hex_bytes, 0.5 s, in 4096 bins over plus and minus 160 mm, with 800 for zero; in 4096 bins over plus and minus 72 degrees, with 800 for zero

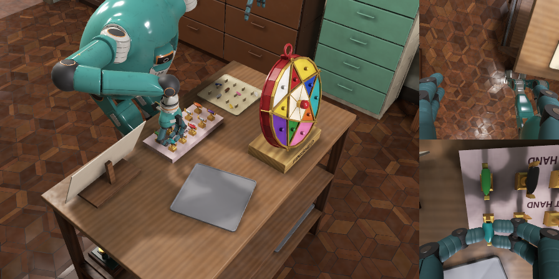R -113 1032 1087, 0 100 -1, 62 1 78, 8, tips 0 -14 130, 12 12 130, -12 10 131. L 210 879 1766, 1 100 -1, -50 0 -87, 126, tips 0 75 145, 12 -74 147, -12 -74 147. Base. Camera 1090, 1 68 73, 100 -2 0

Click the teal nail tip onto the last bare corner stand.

8007EF84E800800800FFF800800800800800800800800800800800800800800800000800800800800800800800800800800800800
